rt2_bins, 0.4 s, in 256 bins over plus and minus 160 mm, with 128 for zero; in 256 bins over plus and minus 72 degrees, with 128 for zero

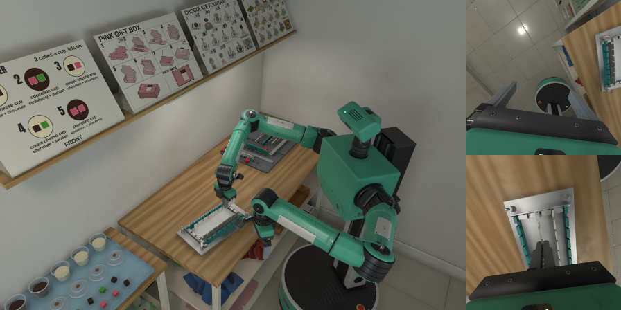R 617 -158 106, -2 -1 -100, -50 87 0, 3. L 588 276 319, 0 0 -100, 0 -100 0, 110. Base. Camera 916 1061 1329, -21 -78 -59, -97 25 2

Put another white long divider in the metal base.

0 129 130 126 128 128 128 255 128 128 128 128 128 128 0 128 128 128
